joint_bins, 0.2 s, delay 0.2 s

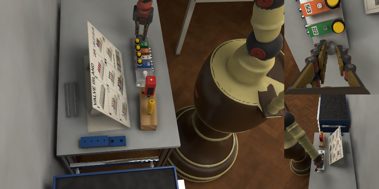R joints 39 19 40 92 1 28 -119, 440 -331 88, 1 0 -100, 98 -20 1, 20. Torso joints 313. Base. Camera 616 617 1280, -11 -45 -89, -99 10 7

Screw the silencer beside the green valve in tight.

128 128 128 128 127 128 213 29 128 128 128 128
